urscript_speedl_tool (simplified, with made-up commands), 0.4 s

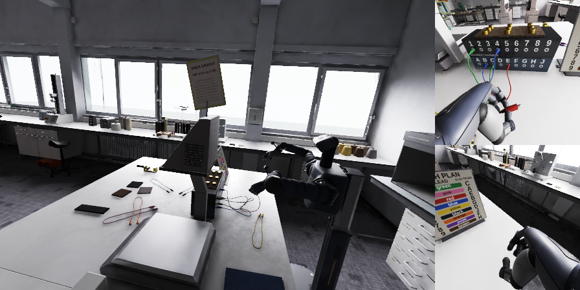R 484 538 1600, -42 88 -23, -32 10 94, 7, tips 18 32 107, 18 63 108, 7 44 74, -10 40 66, -22 39 60. L 320 652 1215, -3 87 50, 96 -12 27, 1, tips 18 -35 106, 19 -56 108, 7 -45 63, -10 -43 56, -22 -42 51. Base. Camera 761, 2 25 97, 100 -7 0

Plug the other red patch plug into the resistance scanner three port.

right: speedl(in_tool([0.000, 0.000, 0.000, 0.00, 0.00, 0.00]), a=5)
right: rq_move(237)
right: set_thumb([0.000, 0.000, 0.000])
right: set_index([0.000, 0.000, 0.000])
right: set_middle([0.000, 0.000, 0.000])
right: set_ring([0.000, 0.000, 0.000])
right: set_little([0.000, 0.000, 0.000])
left: speedl(in_tool([-0.050, -0.228, -0.074, 0.47, 0.13, -1.06]), a=5)
left: rq_move(255)
left: set_thumb([0.000, 0.000, 0.000])
left: set_index([0.001, -0.002, -0.001])
left: set_middle([0.000, 0.000, 0.000])
left: set_ring([0.000, 0.000, 0.000])
left: set_little([0.000, 0.000, 0.000])
set_base([0.000, 0.000, 0.000])
